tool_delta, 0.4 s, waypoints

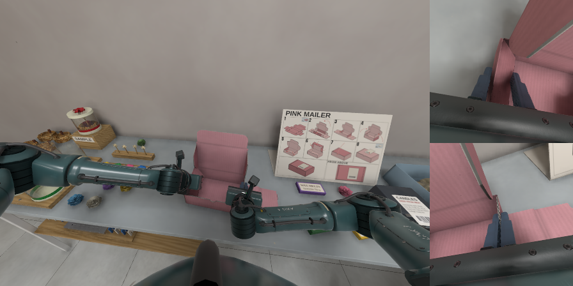R 115 480 343, 21 48 85, 97 0 -24, 2. L -84 478 369, 19 77 61, 97 -7 -21, 33. Base. Camera 526, 0 61 79, 100 0 0

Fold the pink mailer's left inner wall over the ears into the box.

R497499502501502500498 L498490515514502511483 B500500500
